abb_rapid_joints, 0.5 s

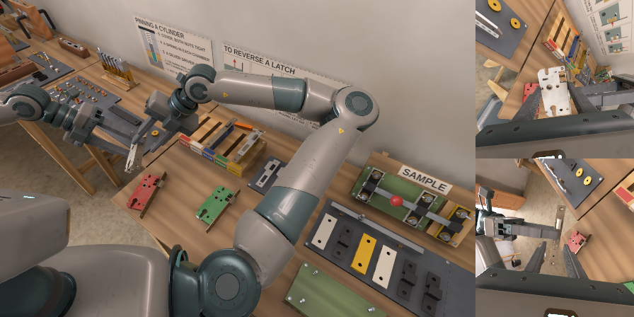R joints 109 48 -87 127 -61 52 78, 458 -27 1038, 0 71 -71, 0 -71 -71, 44. L joints 103 47 -89 124 -65 50 74, 485 25 996, 0 -71 -71, 0 -71 71, 69. Torso joints 560. Base. Camera -21 -252 1537, 62 -5 -78, -9 -100 -1
T_ROB_R: MoveAbsJ [108.6,47.6,-86.7,126.5,-61.4,51.6,77.7], vmax, fine, tool0;
T_ROB_R: g_MoveTo 43.7;
T_ROB_L: MoveAbsJ [103.5,46.6,-88.7,123.9,-65.1,50.0,74.0], vmax, fine, tool0;
T_ROB_L: g_MoveTo 68.6;
Set_torso [559.7];
Set_base [0.0,0.0,0.0];

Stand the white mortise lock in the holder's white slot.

T_ROB_R: MoveAbsJ [108.5,45.8,-89.4,127.4,-64.3,48.5,79.4], vmax, fine, tool0;
T_ROB_L: MoveAbsJ [103.5,46.7,-88.6,123.9,-64.9,50.0,73.9], vmax, fine, tool0;
T_ROB_L: g_MoveTo 58.3;
